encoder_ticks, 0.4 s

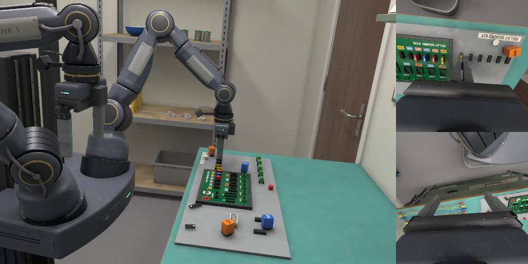R joints -35 -26 -11 115 -23 99 24, 219 -261 282, 0 0 -100, 0 100 0, 110. L joints 6 20 -9 107 -21 50 4, 415 330 73, 0 0 -100, -10 99 0, 4. Torso joints 500. Base. Camera 571 -862 526, -19 93 -30, 97 22 7
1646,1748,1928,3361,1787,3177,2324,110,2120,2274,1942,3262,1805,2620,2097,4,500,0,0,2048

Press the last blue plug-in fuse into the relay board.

1647,1748,1928,3361,1787,3177,2324,110,2022,2310,1989,3284,1778,2618,2266,0,500,0,0,2048
